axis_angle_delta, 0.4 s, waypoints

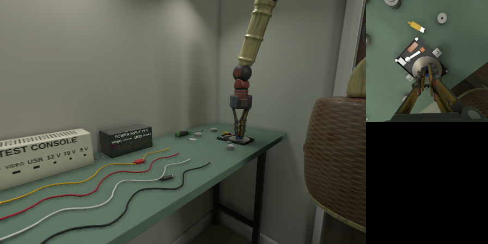R 475 6 862, 1 0 -100, -64 -77 0, 8. Camera 52 771 1083, 72 -67 -19, -68 -73 -2

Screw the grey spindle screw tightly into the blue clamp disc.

position: -0.5 -0.2 -0.1; rotation: 0.01 0.01 -1.00 54.1; gripper: 0.8
